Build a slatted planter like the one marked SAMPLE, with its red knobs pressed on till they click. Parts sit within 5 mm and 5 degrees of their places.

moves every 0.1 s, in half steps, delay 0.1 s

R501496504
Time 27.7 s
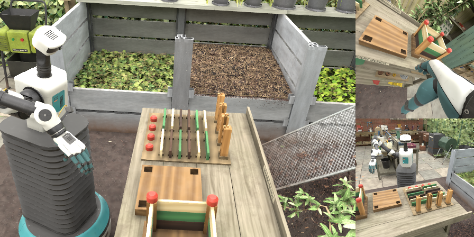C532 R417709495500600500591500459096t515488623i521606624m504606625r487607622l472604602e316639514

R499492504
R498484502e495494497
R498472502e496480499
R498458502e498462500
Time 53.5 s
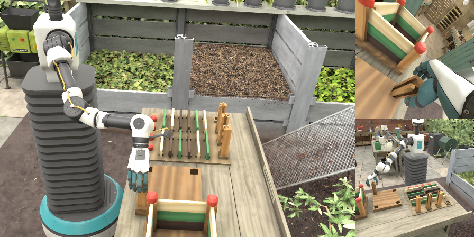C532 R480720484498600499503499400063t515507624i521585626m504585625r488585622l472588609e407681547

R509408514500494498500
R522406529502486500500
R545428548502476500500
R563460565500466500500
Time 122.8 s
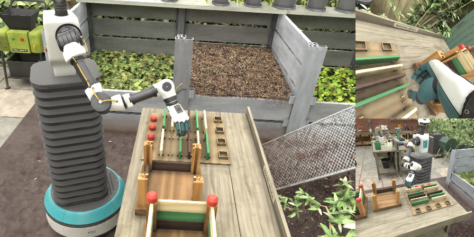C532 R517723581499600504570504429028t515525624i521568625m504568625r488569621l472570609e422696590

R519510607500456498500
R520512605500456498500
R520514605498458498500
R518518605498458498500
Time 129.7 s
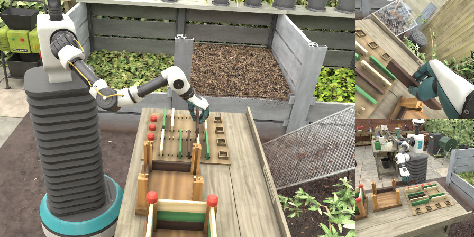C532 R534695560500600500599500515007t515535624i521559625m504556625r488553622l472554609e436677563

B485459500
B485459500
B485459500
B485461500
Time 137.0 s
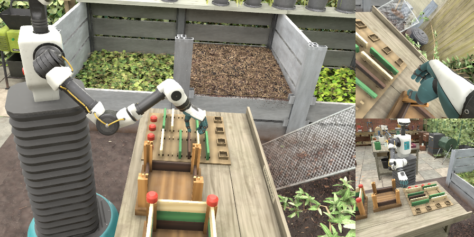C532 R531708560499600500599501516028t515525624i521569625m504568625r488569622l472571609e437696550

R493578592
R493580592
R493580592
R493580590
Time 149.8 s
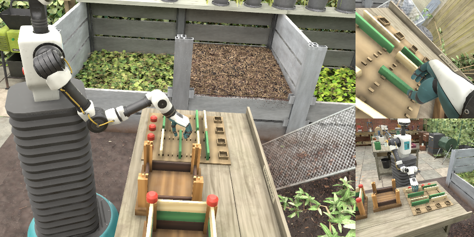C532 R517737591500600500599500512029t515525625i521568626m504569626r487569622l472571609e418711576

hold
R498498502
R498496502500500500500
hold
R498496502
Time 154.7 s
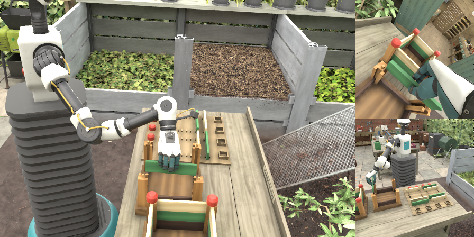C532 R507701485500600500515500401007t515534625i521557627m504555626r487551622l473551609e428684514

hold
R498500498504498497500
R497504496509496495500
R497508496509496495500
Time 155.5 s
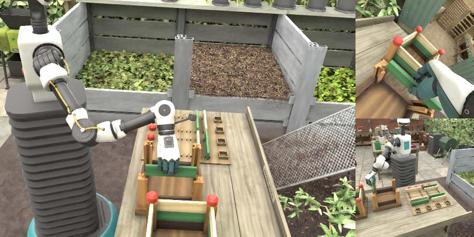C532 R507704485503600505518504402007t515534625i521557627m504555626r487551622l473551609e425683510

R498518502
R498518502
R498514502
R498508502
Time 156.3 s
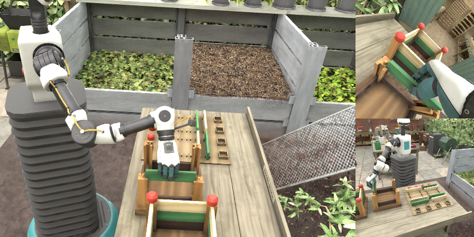C532 R507710485503600505517504402007t515534625i521557627m504555626r487551622l473551609e423685511

R498544502
R498570502
R498574502498500500500
R498568502
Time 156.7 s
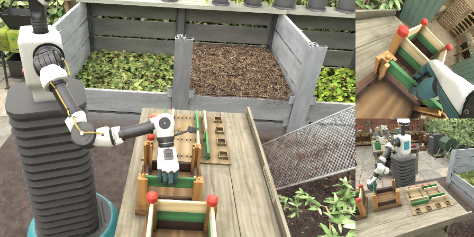C532 R507720485503600505517504402007t515534625i521557627m504555626r487551622l473551609e422688512

R498550502
R498534502
R498524502
R498510502
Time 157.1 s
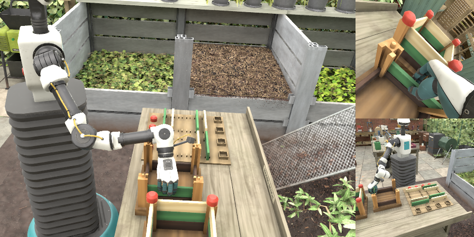C532 R507730485503600504518503402007t515534625i521557627m504555626r487551622l473551609e421692516

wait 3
Rt499508498i500495498m500499500r500498499
Rt501500500i500499500m500499500r500499500
Rt500498500i500502500m500502500r500502500l500502500
Rt500496500i500504500m500505500r500505500l500505500
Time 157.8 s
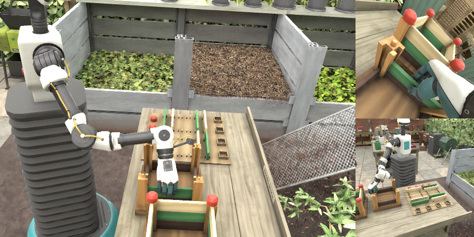C532 R507731485503600504518503402009t516532625i521558627m504555626r487551622l473551609e421693516

Rt499491499i500515500m500512500r499516500l500514500
Rt499491499i500512499m500512500r501512500l500516500
Rt500496500i500506499r501509499l500513500
Rm500503500r501505499l500507500
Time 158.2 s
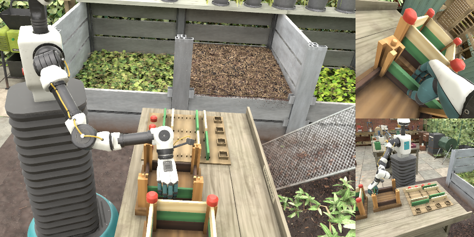C532 R507731485503600504518504402030t515524624i521570626m504567626r487565622l473566609e421693516

Rt500502500i500498500r500504500
hold
R498480502
R498452502
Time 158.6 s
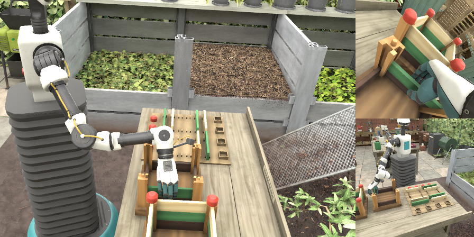C532 R507731485503600504518504402029t515525625i521568626m504569626r488569622l473570609e421693516

R499420506
R501398512500496500500
R506404533500488500500
R515426562498474500500
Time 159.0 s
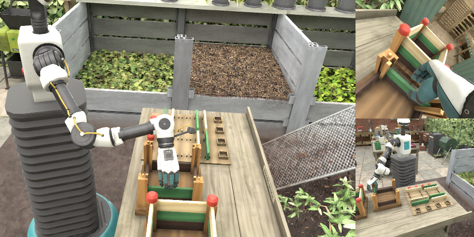C532 R508716486503600504519503402028t515525625i521568626m504569626r488569622l473570609e422689513

R522456587498466500500
R526470600498460500500
R526478602500460500500
R526480602500460500500
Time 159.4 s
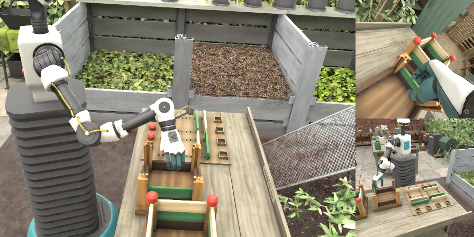C532 R512708502502600503541502409028t515525625i521568626m504569626r488569622l473570609e425690518

R524480600500460500500
R524480600498460500500
R525480598498460500500
R524478600498460500500
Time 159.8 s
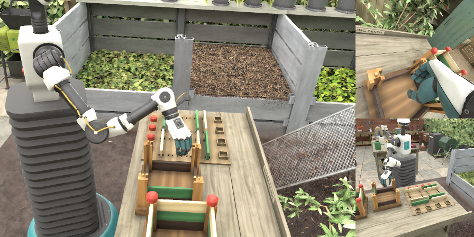C532 R517704521501600503564502423028t515525625i521568626m504569626r488569622l473570609e430695531

R521478591500464500500
R517482579500470500500
R512488552500478498500
R505494527
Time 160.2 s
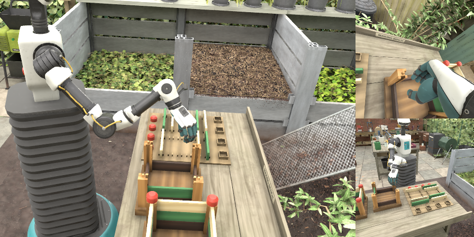C532 R521701538500600502580501440028t515525625i521568626m504569626r488569622l473570609e434697544

hold
R496496500500500500500
hold
B501500500
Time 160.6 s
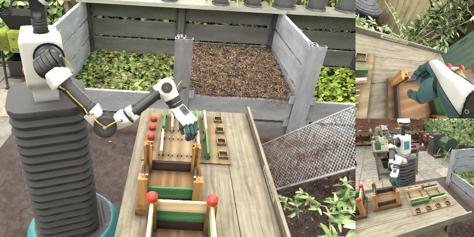C532 R522701540501600503582501442028t515525625i521568626m504569626r488569622l473570609e435697546

B507497500
B517492499
B527488499
B531486498
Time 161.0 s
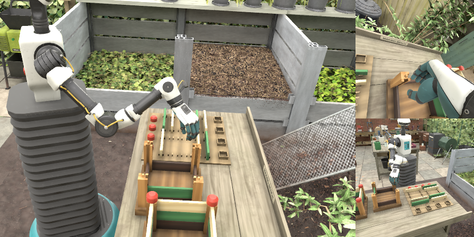C532 R525700539502600502581500442028t515525625i521568626m504569626r488569622l473570609e438697546

B529487499
B519491499
R489490505
hold
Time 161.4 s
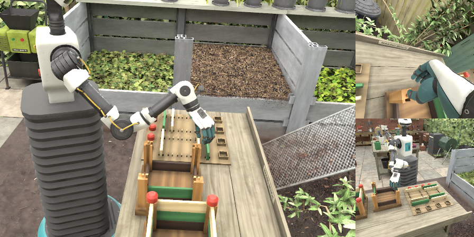C532 R540703537500600503581502442028t515525625i521568626m504569626r488569622l473570609e450697544

hold
hold
hold
hold
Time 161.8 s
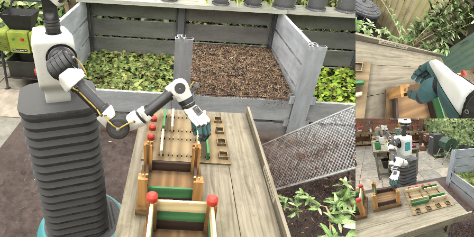C532 R535700538501600502581500442028t515525625i521568626m504569626r488569622l473570609e450697544

hold
hold
hold
hold
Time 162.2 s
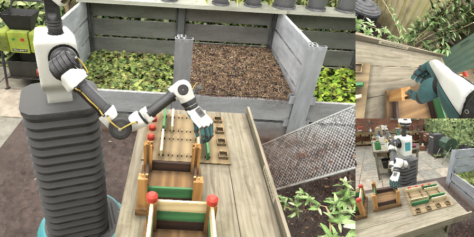C532 R538701537501600503581501442028t515525625i521568626m504569626r488569622l473570609e450697545

hold
R507498529500490500500
R515500558500478500500
R522508587498466500500
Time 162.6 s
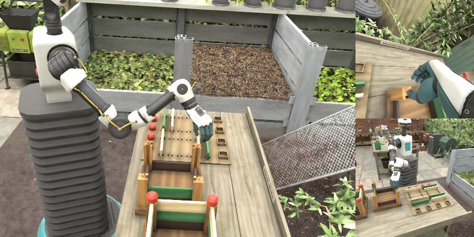C532 R538701540501600503583501445028t515525625i521568626m504569626r488569622l473570609e450697545

R523520597498462500500
R522538603498458500500
R523552599498460500500
R521566593500462498500
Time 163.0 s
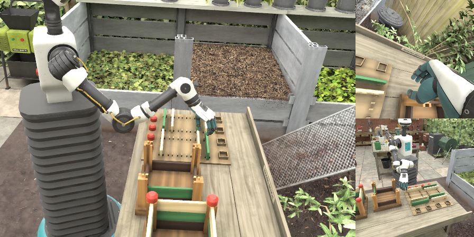C532 R543707559500600501595501468028t515525625i521568626m504569626r488569622l473570609e451698558

R522574589500464498500
R520578587500464498500
R520578589498464500500
R520576589500466500500
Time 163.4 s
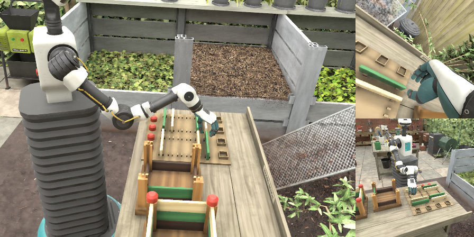C532 R548722576500600501600500493028t515525625i521568626m504569626r488569622l473570609e449700568

R520574585500468498500
R517570566500474498500
R509562543500482498500
R502538520
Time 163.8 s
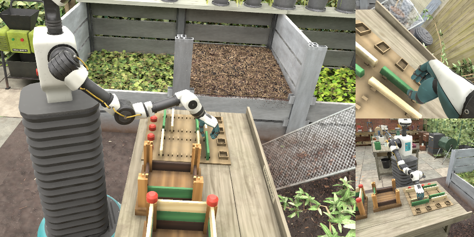C532 R551737591499600500599501513028t515525625i521568626m504569626r488569622l473570609e449699576

hold
hold
R498494500500500500500
hold
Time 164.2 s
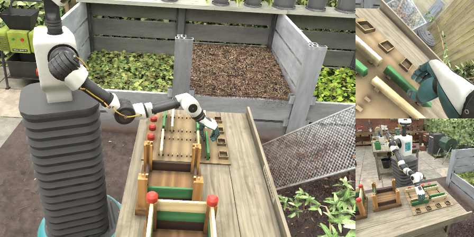C532 R552740593500600500599500515028t515525625i521568626m504569626r488569622l473570609e449699577

hold
R498518502t500506500i500493500m500494500r500495500l500495500
R498538502
R496550502t500506500i500492500m500494500r500495500l500495500
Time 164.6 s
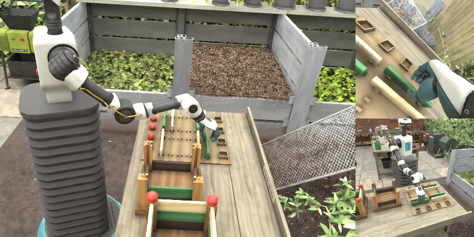C532 R552743593500600500599500515022t515528625i521565626m504566626r488566622l473568610e449698577

R498542502t500505500i500492500m500494500r500495500l500494500
R498526502t500505500i500492500m500494500r500495500l500494500
Rt500505500i500497499m500494500r500495500l500494500
Rt500500499m500494499r500495500l500494500
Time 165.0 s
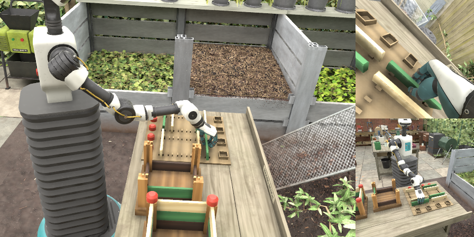C532 R552750593500600500599500515010t515533625i521558627m504558626r488560622l473560610e449698577

Rt500500499m500494499r500495500l500494500
Rt500506498i500493498m500499499r500491500l500493500
R496498500t501513497i500492498
Rt501518495i500490497m501499498
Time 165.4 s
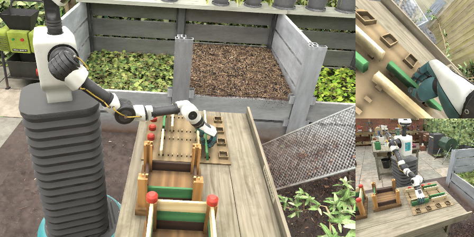C532 R552750593500600500599500515009t515532625i521557626m503555625r488552622l472552610e449698577

Ri499490497m501497499r500497499
Rr500496498
R498492502
R498466502i499489496r501495498
R496434500
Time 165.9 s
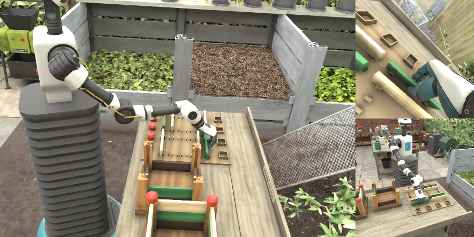C532 R552750593500600500599500515008t515534625i521557626m504555626r487551623l472551610e449698577

R495400489
R491388477
R488384462
R486390450
